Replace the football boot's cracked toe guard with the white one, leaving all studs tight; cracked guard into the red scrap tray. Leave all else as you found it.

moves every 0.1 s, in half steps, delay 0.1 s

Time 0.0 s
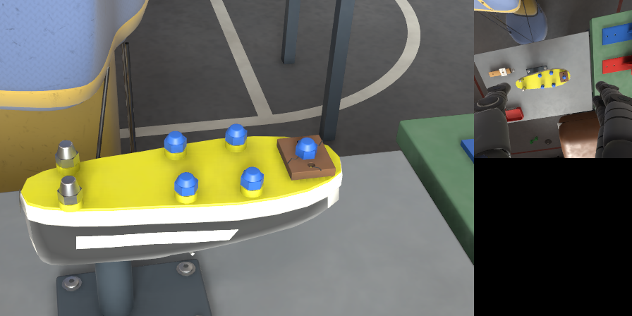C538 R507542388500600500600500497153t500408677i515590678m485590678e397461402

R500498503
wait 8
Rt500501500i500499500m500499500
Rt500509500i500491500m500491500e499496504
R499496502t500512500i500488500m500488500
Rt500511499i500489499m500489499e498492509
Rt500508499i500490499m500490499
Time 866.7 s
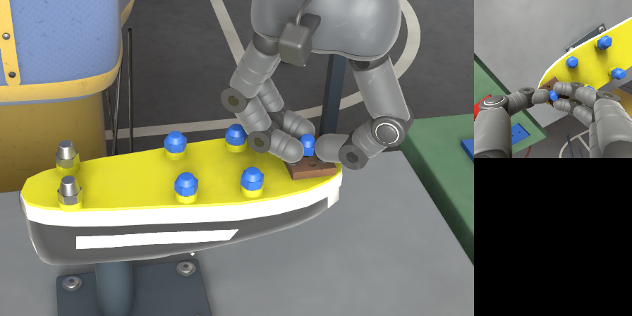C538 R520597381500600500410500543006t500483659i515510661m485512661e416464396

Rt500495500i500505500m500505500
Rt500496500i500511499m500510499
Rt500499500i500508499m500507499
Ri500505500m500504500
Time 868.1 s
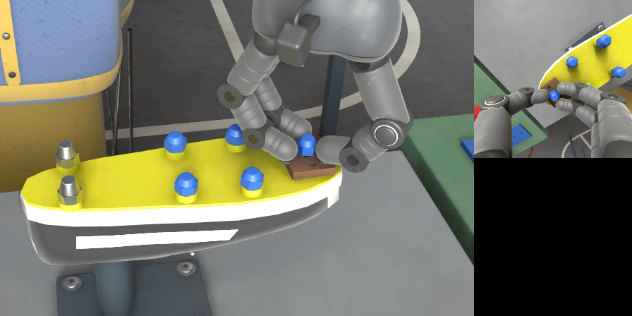C538 R521597380500600500411500545010t500483659i515515660m485515660e416464396

Rt500499500i500495500m500494500
Ri500495500m500494500
Rt500501499i500499499m500498499
R502498501500498500500t500504498i500499498m500498498
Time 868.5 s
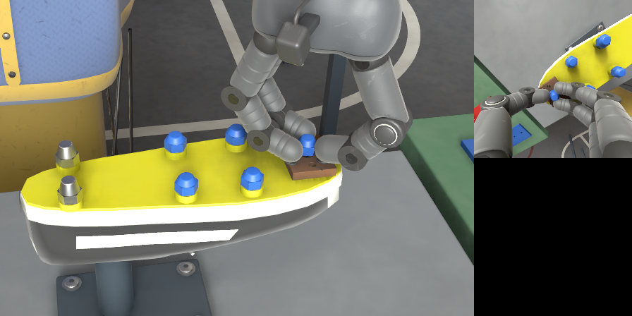C538 R520597381500600500411500545005t500483659i515510661m485511661e416464396

R502498501500496500500t500506497i500498498m500497497
R502498501499494502500t500504498m500497498
Rt500501500i500499500m500499500
Rt500498501i500501501m500500501
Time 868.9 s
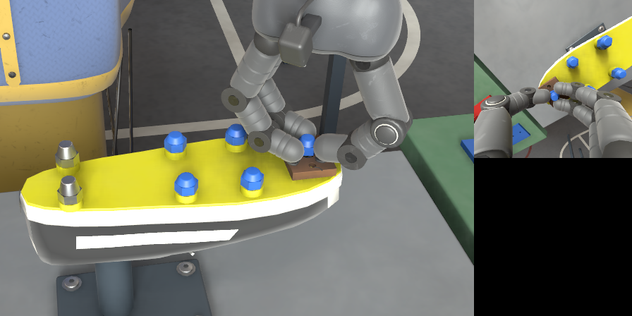C538 R521597381500600500410500543004t500485658i515510660m485511661e417464396

Rt500496500i500502500m500502500
Rt500495500i500503500m500503500
Rt500495500i500505500m500504500
Rt500495500i500510500m500510499
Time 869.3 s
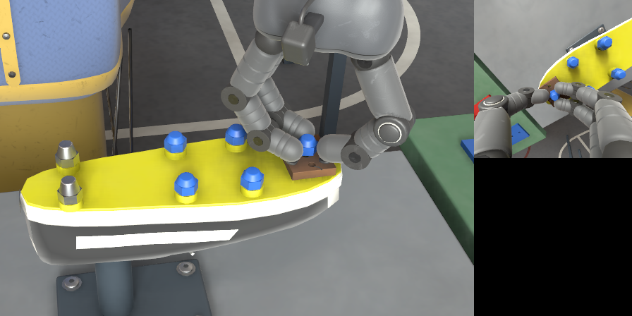C538 R521597381500600500410500543009t500481659i515512660m485513661e417464397

Rt500498500m500510499
Ri500505500m500507499
Ri500501500m500501500
Rm500498500
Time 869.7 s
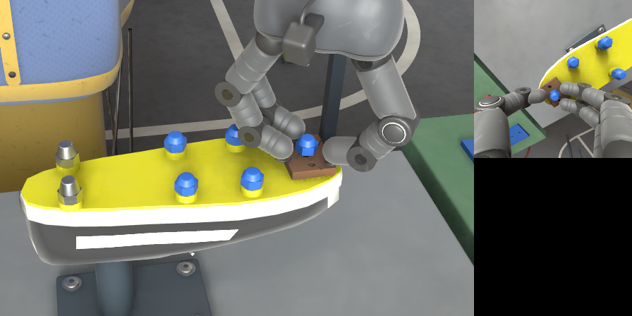C538 R521597380500600500410500543022t500477659i515521660m485523660e417464397

hold
R499498502500504500500
R498498503500506500500t500503500i500496500m500497500
Rt500505500i500494500m500495500
R500498503500502500500m500495500
